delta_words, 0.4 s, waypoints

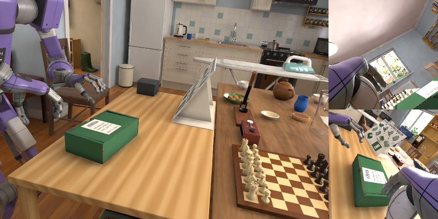R -318 297 613, 14 98 10, 81 -17 56, 62, tips 15 8 125, 21 86 126, 4 86 125, -12 86 122. L -242 321 893, 71 57 -42, -49 82 29, 47, tips 15 -16 124, 21 -78 125, 4 -78 125, -13 -78 121. Base. Camera 1230, 4 36 93, 99 -11 0

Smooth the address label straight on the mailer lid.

R right 68 down 31 away 92 tipnear 8 ccw 17 tipleft 8 close 10t500505500i500496500m500493500r500493500 L right 0 tipaway 0 open 1t500499500i500500500m500500500r500500500 B500500500
